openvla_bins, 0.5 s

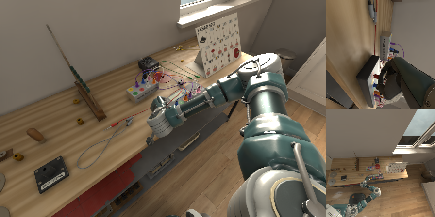R 21 0 713, 57 -5 82, -71 -52 47, 0, tips 17 41 105, 19 52 106, 7 44 70, -10 41 62, -22 39 56. Base. Camera 600, 0 -66 -75

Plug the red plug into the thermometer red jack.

128 133 134 128 128 128 0 128 128 128 128 128 128 128 128 128 128 128 128 128 128 128 128 128 128
